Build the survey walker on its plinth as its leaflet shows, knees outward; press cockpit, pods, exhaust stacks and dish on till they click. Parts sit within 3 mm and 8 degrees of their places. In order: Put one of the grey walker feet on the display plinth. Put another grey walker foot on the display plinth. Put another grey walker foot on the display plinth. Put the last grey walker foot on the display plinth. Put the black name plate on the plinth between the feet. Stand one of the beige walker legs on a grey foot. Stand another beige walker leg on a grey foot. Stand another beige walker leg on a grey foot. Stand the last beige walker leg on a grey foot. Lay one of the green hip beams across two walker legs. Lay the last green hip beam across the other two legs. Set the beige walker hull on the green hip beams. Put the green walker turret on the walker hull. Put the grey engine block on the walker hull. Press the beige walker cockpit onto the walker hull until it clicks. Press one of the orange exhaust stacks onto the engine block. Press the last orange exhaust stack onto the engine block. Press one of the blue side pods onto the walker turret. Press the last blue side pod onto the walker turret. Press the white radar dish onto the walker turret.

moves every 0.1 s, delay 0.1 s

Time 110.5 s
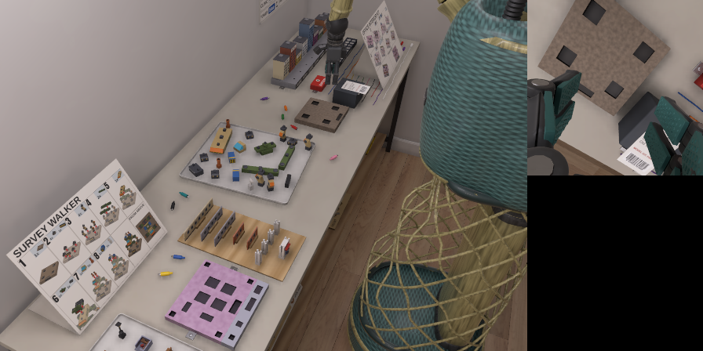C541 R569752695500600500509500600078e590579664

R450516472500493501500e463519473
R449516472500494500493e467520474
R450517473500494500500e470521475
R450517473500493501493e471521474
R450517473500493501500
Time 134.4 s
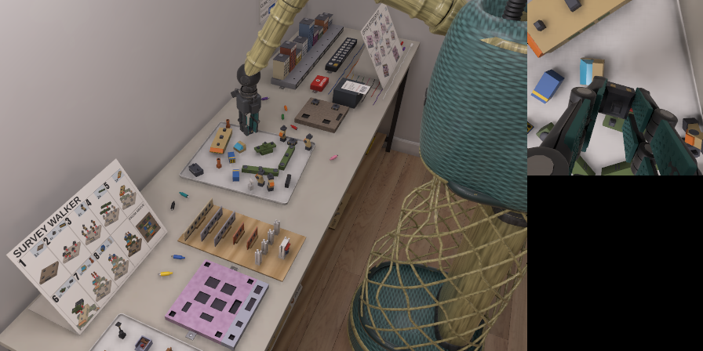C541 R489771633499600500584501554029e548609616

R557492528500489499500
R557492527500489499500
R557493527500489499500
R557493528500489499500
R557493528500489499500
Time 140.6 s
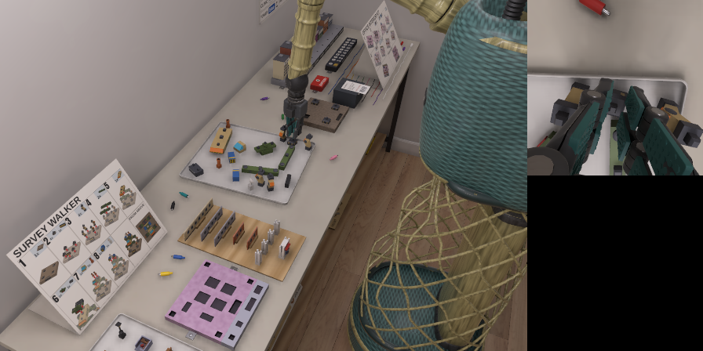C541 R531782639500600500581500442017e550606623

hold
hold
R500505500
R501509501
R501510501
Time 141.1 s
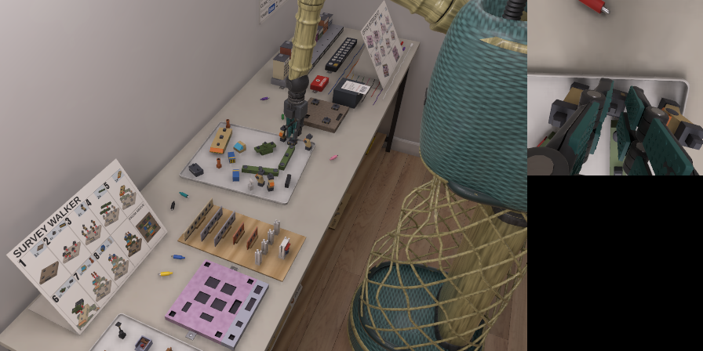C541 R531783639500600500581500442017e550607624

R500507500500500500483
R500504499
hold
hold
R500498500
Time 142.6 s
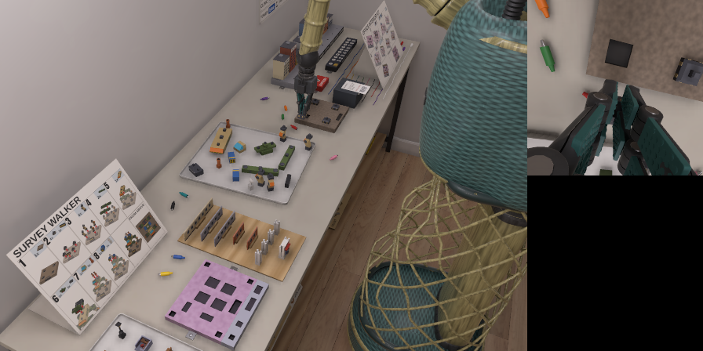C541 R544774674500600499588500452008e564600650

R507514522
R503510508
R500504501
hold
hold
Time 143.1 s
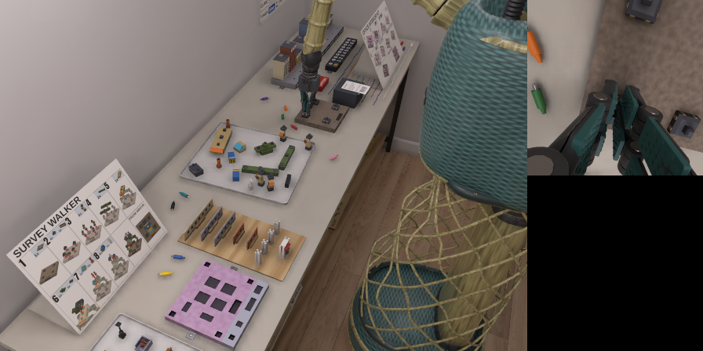C541 R548780685500600500590500456008e567606660

hold
R500502500
R500504500
R500505499
R500506499
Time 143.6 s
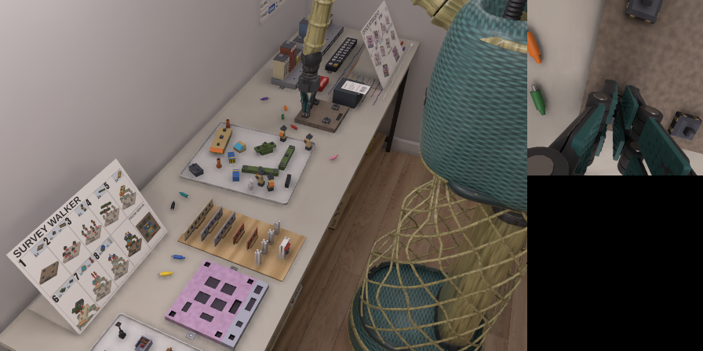C541 R548781685500600500590500456008e567607660

R500506500
R500506500
hold
R500503499
hold
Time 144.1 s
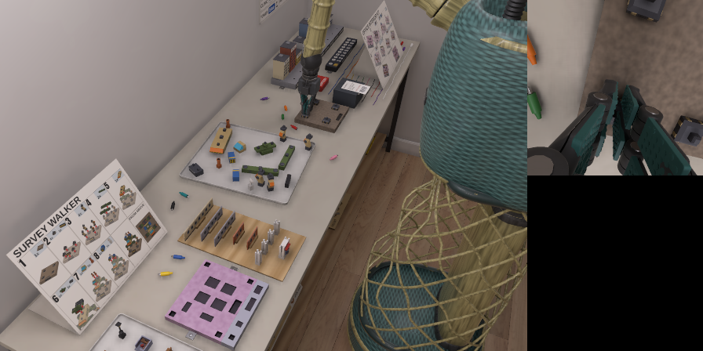C541 R548783685499600500590501456008e566609661

hold
R500502499
R500501499500499500511
hold
hold
R500499500
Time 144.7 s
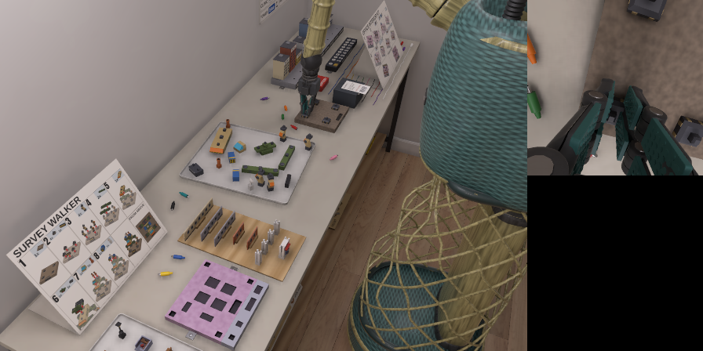C541 R548784685499600500590501456019e566609661

R500497500
R500488497
R498478492
R494472475500499500500
R491472457500497500500
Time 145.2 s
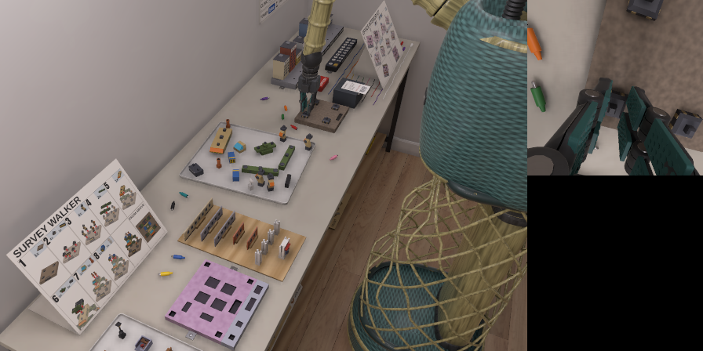C541 R547779683499600500590501456019e567605659

R488481445500496499500
R487491441500497499500
R486498440500497500500
R486500441500496500500
R487501440500496500500
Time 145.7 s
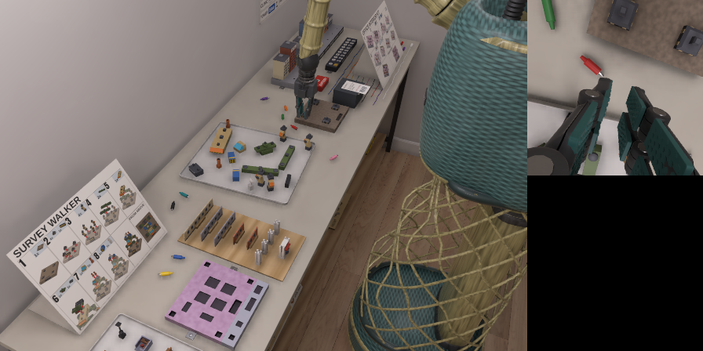C541 R540771652500600500593501462019e558595632

R486501439500496500500
R486501439499496500500
R487501440499496500500
R487501440499496500500
R488501444499496500500
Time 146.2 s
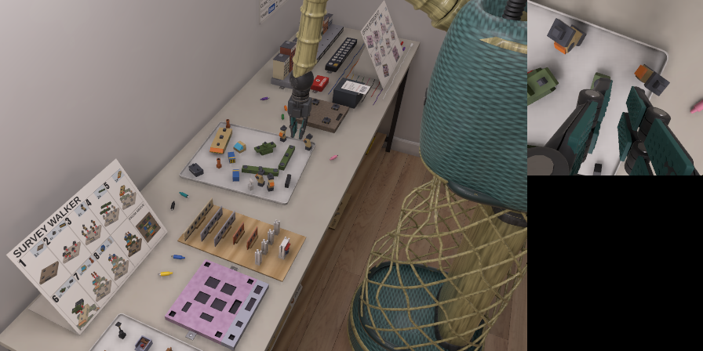C541 R533771622500600500595500469019e553595610

R492501465e498501477
Re500500502
R500500502e501499514
R501500502e501499514
Re501500512
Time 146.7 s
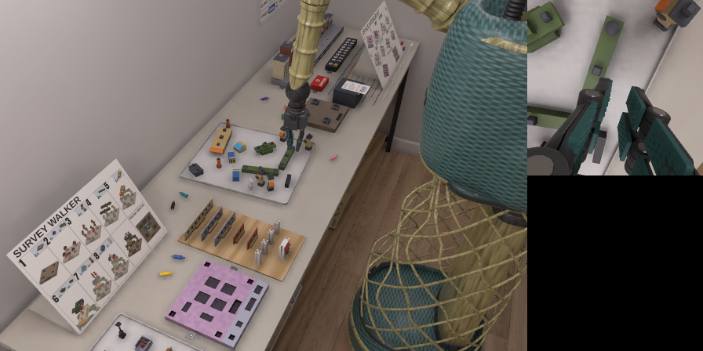C541 R530772607500600500596500472019e551596599

Re501500510
Re501500509
Re501500508
Re501500508
Re501500508
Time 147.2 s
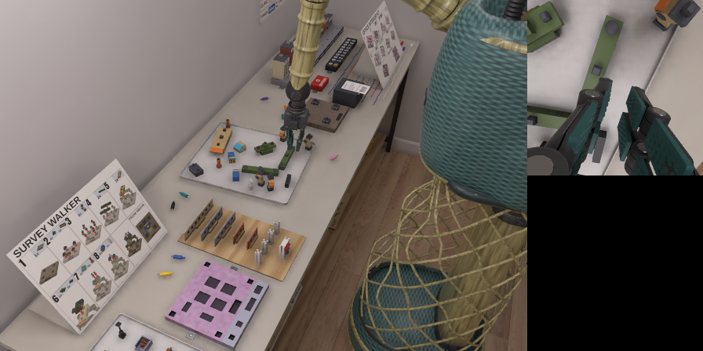C541 R530772607500600500596500472019e552596604

Re501500508
Re501500508
Re501500509
Re501500509
Re501500509
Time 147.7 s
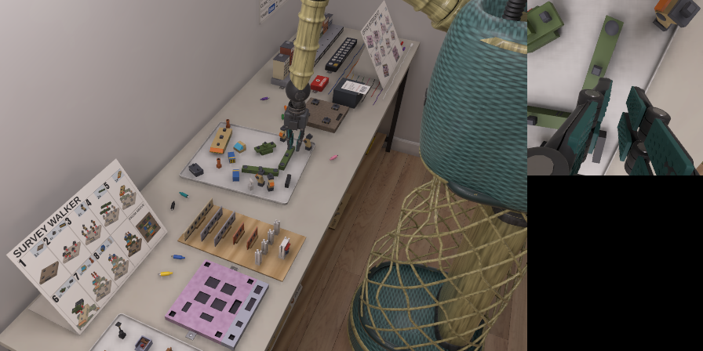C541 R530772607500600500596500472019e552596609

R499500495e500501506
R494503475500498500500e496504485
R489506453500497500500e492508463
R487513444501497500500e489515454
R489520449501497500500
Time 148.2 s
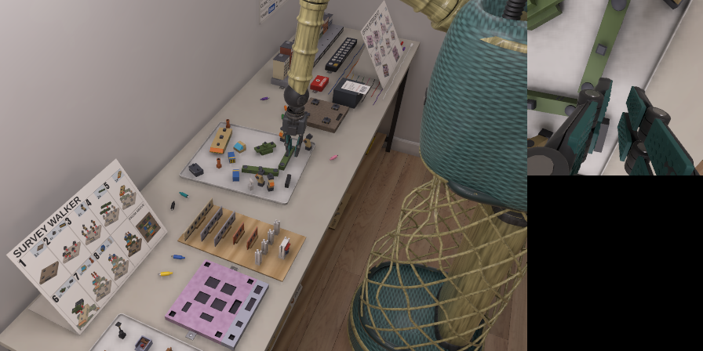C541 R527773597500600499597500474019e551598604

R494524467500497500500
R496522485
R498515495
R500508498
R500503499
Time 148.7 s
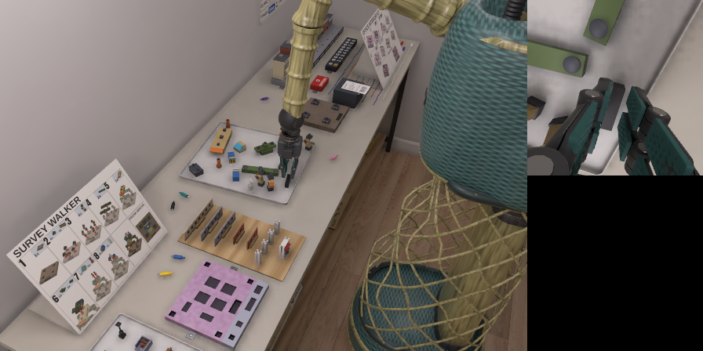C541 R523784581500600500598500478019e545608589

R500501500
hold
hold
hold
hold
R500506500
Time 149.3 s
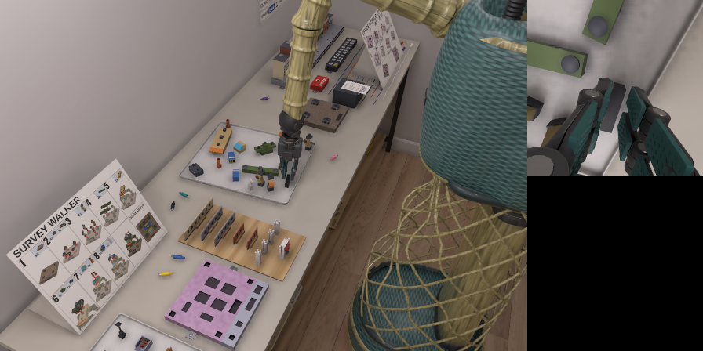C541 R523785581500600500598500478019e545609589

R501511500
R501512500
R500509500500500500481
hold
R500501500
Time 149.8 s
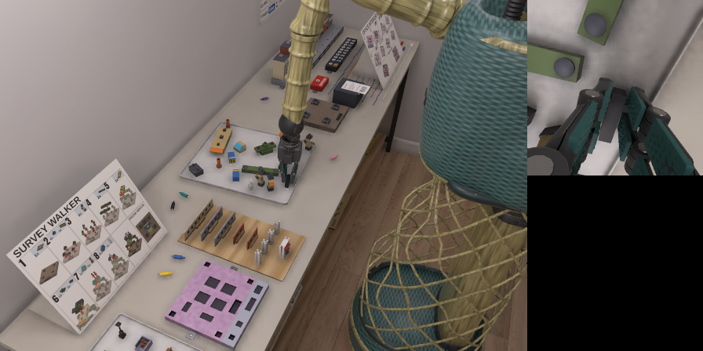C541 R524789581500600500598500478016e544613588

hold
R500498499
R500488499
R500474500
R501457501
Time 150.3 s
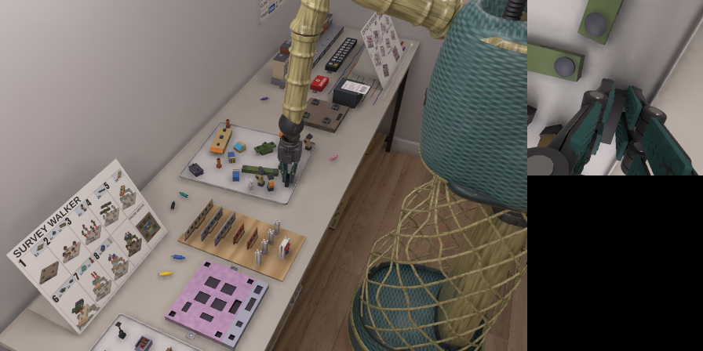C541 R523788581500600500598500478013e544611588

R503446504500497499500
R510452516500486499500e522457534
R518466530499474499500e519468545
R523482540499467499500e514481546
R525494543500464499500e509491542
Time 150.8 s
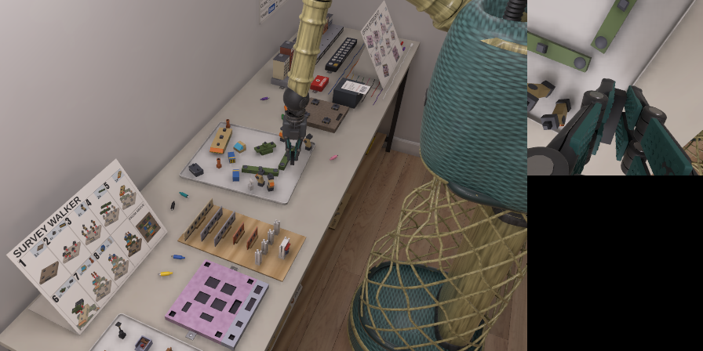C541 R529763590500600500600500505013e556588605

R525502542500463500500e506498536
R525505541500463500500e505501530
R525506542501464500500e504502525
R525507543501464500500e503503521
R525507543501464500500e501504514
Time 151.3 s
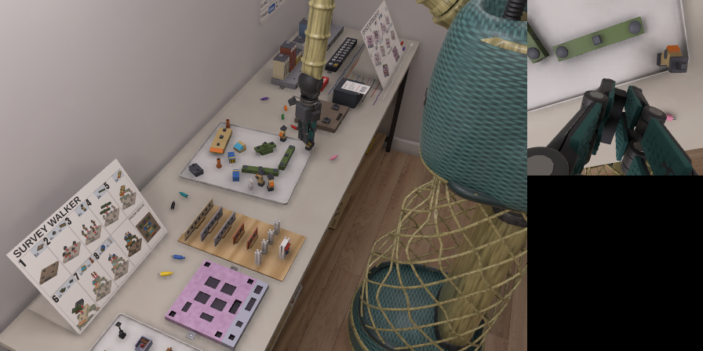C541 R541765611500600500578501563013e559588619

R525507542501464500500e497504500
R526507542501463499500e489508474
R527507546501460500500e481516453
R525506544500462500500e479523454
R524506542501464500500
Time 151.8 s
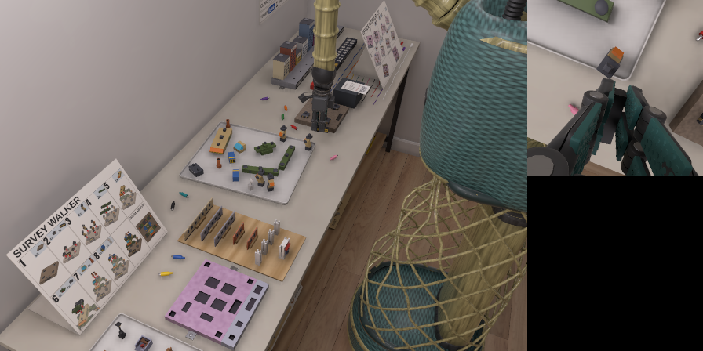C541 R557769636500600499512501599013e553595610

R525507542501464500500
R525507543501464500500
R524507543501463500500
R524507542501463500500e492525516
R524510542501464500500e496523529
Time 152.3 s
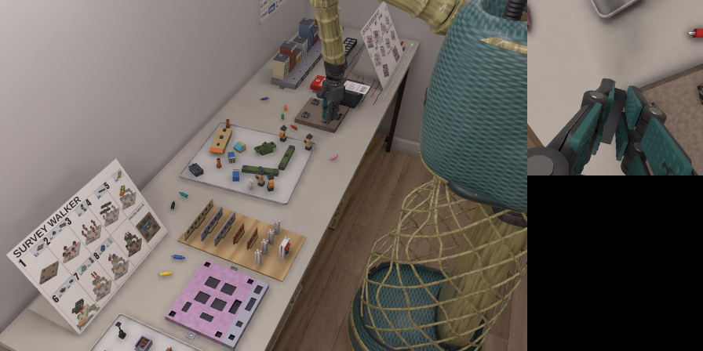C541 R569773657500600499452501588013e547607609

R524513541501465500500e495527527
R520517534501471500500e493533519
R514520524501479500500e492534512
R508517511501488500500
R503510504
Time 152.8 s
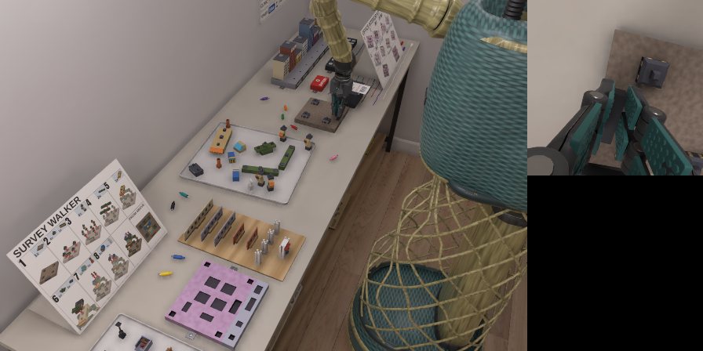C541 R581782677500600500411500546013e543625622

R500504500
R500501499
hold
hold
R501502499
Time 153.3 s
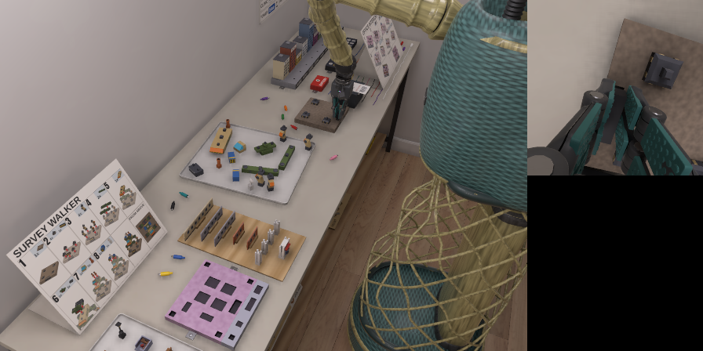C541 R581784678500600500410500544013e543626622

R501504499500499500500
R501506500
R500506500
R500505500
R500504500
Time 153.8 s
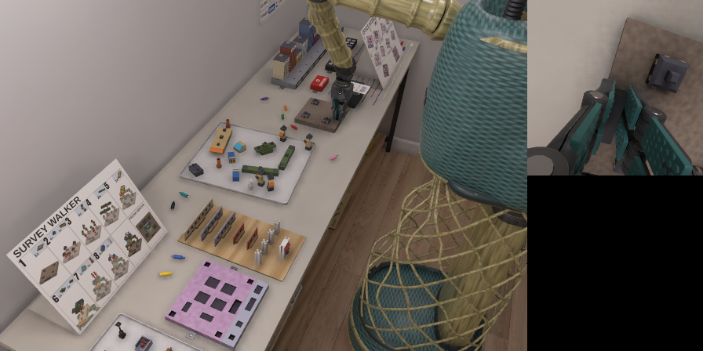C541 R581786677500600500410500544013e543629622

hold
hold
hold
R500501500500500500511
hold
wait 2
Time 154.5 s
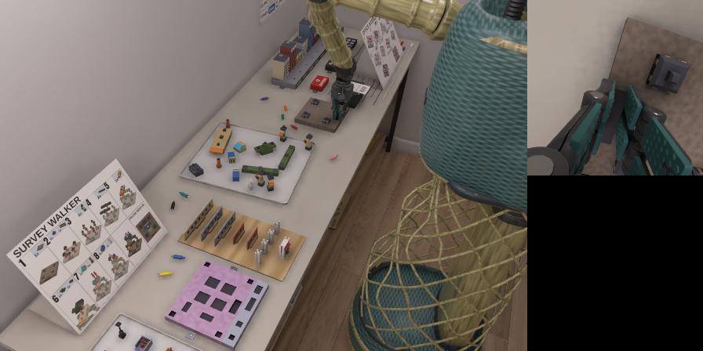C541 R582786677500600500410500544013e543629623

hold
hold
R500497500
R500488499
R498477498
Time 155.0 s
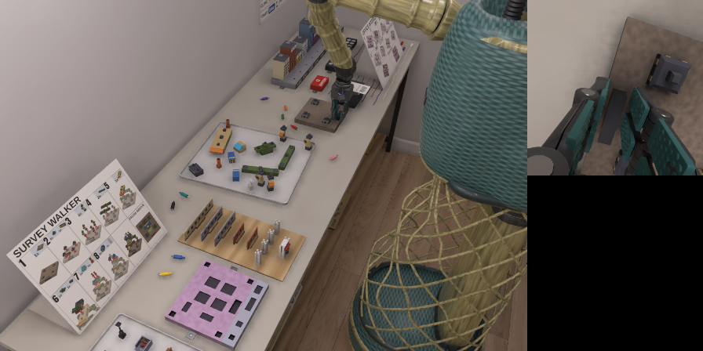C541 R582786677500600500410500544024e543629623

R488468492500502500500
R475464485500503500503
R462472478500503500500e508462474
R453483473500504500500e510467482
R449493471499505499500e510471491
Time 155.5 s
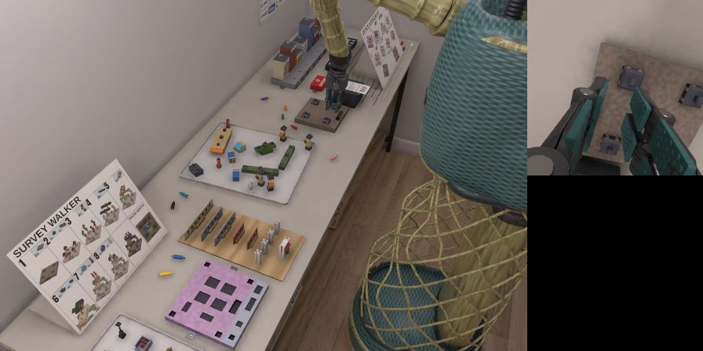C541 R572771672499600500412499547027e546612614

R448497471499505500500e506482489
R449500471500504500500e503490486
R449500470500504500503e501494484
R448499470500505501500e499497482
R450500471500505501504e499499485
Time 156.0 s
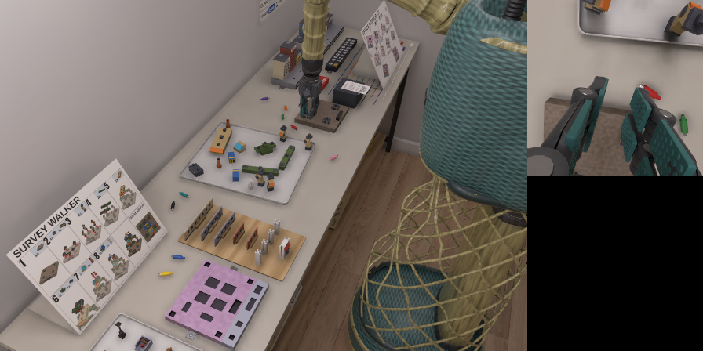C541 R543770656500600500416500554028e548603605

R456501474499504500500e499501490
R465501480499503500500e499502493
R477502487500502501500e499502498
R487504493e499502502
Re500501504
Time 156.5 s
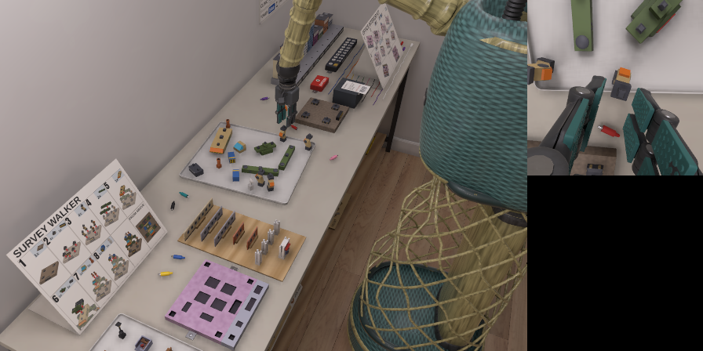C541 R522770644500600500420500560032e547604598

R499501500
R500500499500501500500
R500499499
R501499500500500500500
hold
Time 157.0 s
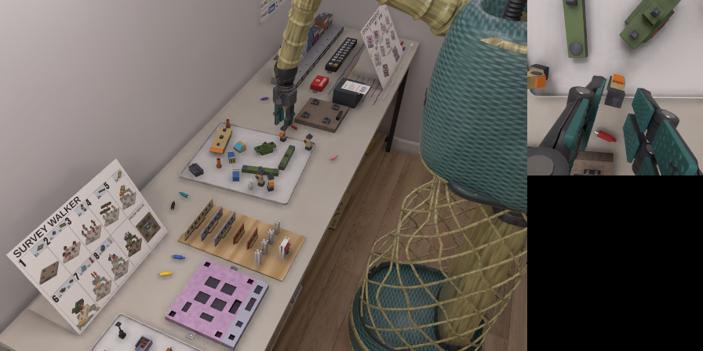C541 R521771643500600500420500560032e547605598

R500502500
R500509500
R500517499500499500500e496511512
R500519499
R500516500500499500468
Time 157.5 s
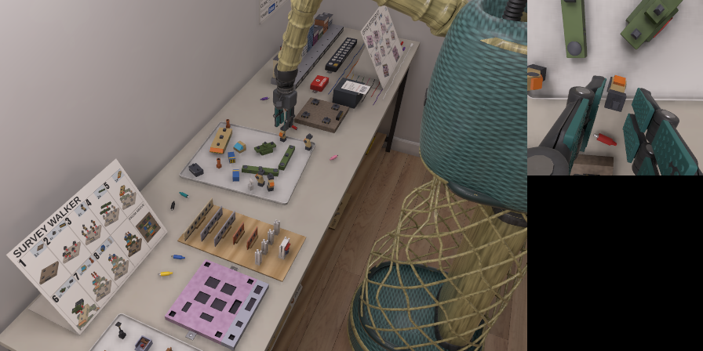C541 R521775643500600500420500560032e546608600

R500508500
hold
hold
R501499500
R501489500
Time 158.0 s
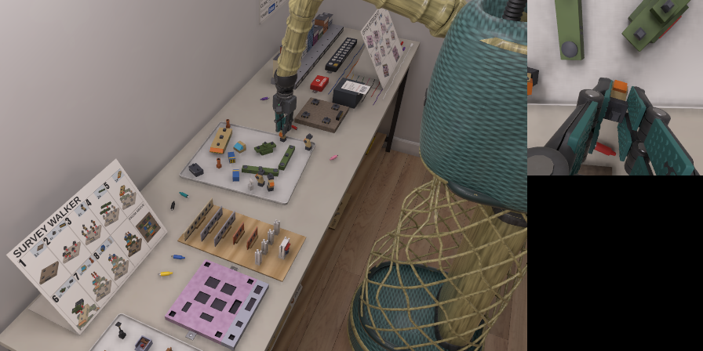C541 R521779643500600500419500559019e545611602

R503477501
R514468508500499500500
R528466516500497500500e518464520
R540474525499496500500e521465541
R548486530499495500500e522473552
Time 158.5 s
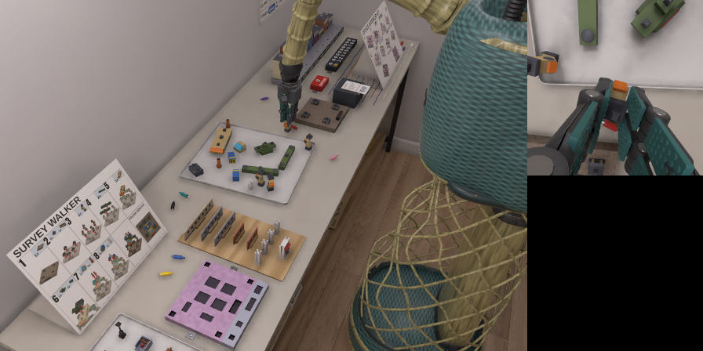C541 R527767647499600501418499557019e550599605

R551494531500494499500e524481560
R551498530500494499500
R551499530500494499500
R550501529500495499500
R540505524500496500500
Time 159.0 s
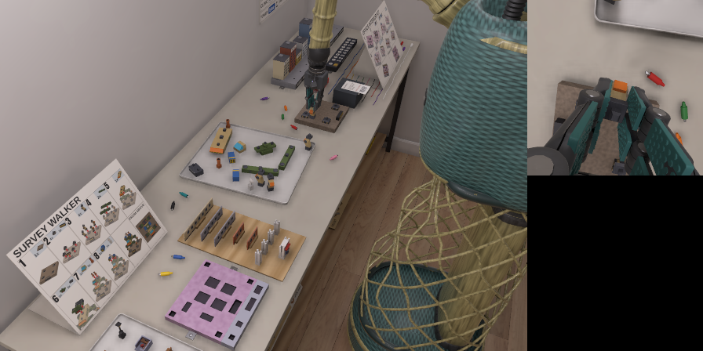C541 R554763663500600500412500548019e565588638

R529510516500497500500
R516511509
R506509503
hold
R500501499
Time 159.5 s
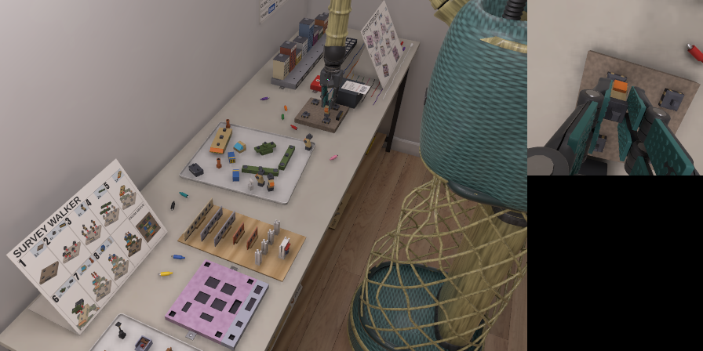C541 R568768671500600500410500544019e576590659

hold
R500500500500499500500
R500499500
R500499499
R500500499
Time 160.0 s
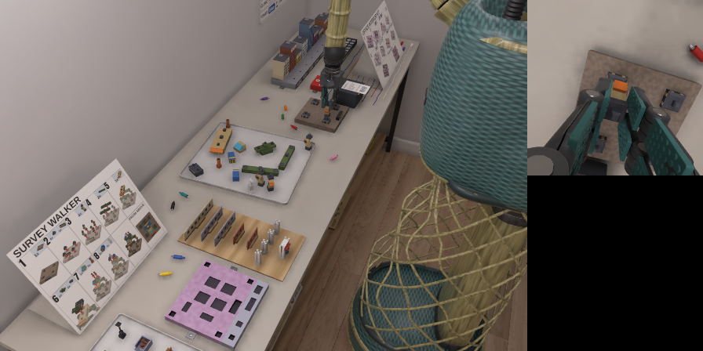C541 R568768671500600500410500544019e576590659

R500503500501500500500
R500505500
R500506500
R500507500
R500508500
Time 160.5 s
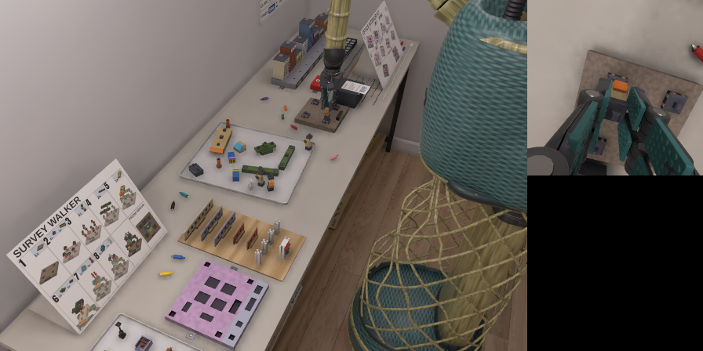C541 R568770671500600501410500544019e576592660

R500505500
hold
hold
hold
R500501499500500500511
hold
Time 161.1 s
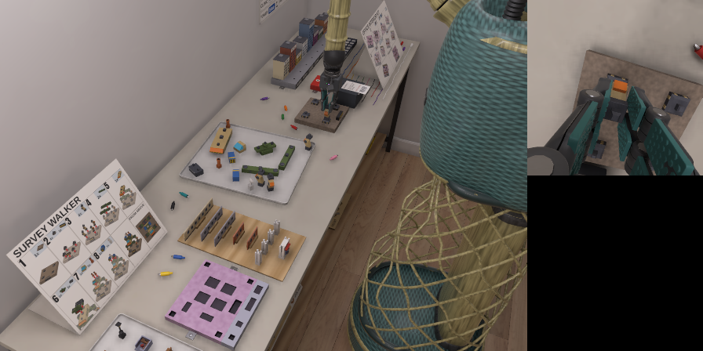C541 R568771671500600501410499544019e576594662

hold
hold
R500497500
R500486500
R498475497500497500500
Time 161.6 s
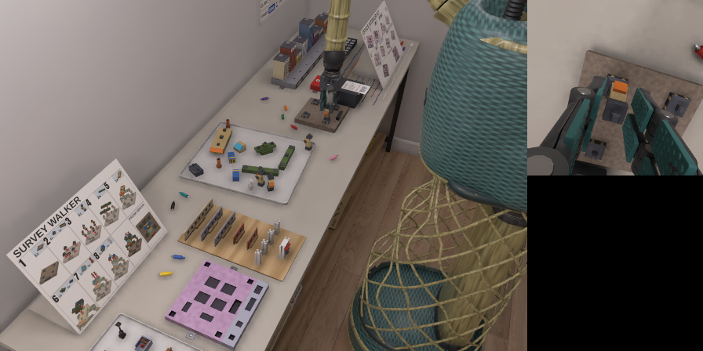C541 R568771671500600501410499544030e576594662

R493471485500487500500
R487473472500475499500
R482486465500468499500
R480500462500465499500
R480509462500463500500
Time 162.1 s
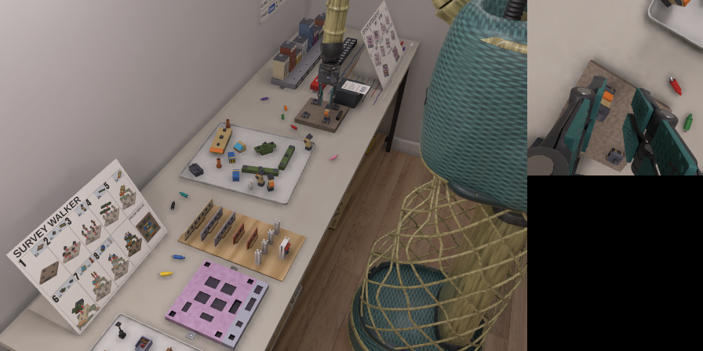C541 R563759661500600501401500513030e573583645

R480512462499463500500
R481513461499463500500
R480513460500464500500
R481514462500466500500
R483513467499469500500
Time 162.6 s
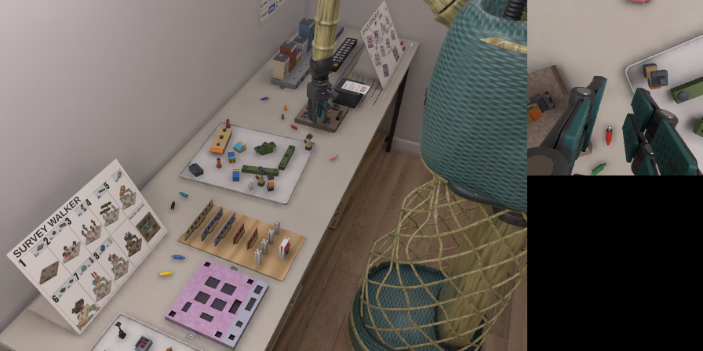C541 R552765640500600501416501445030e562588632

R488511477499477501500
R494509487499487501500
R497505495
R499501499500499500500
hold
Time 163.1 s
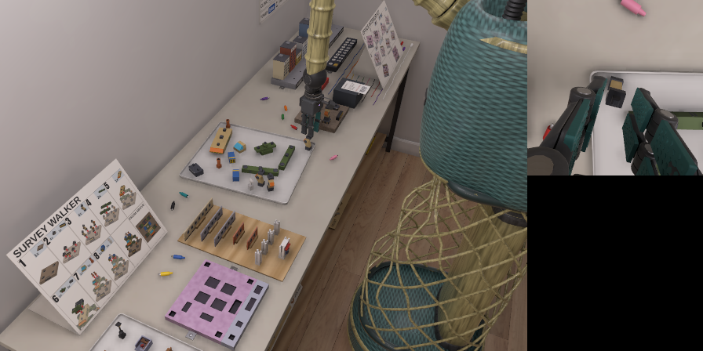C541 R546771629500600500441500419030e557594625

hold
hold
hold
hold
R500500500
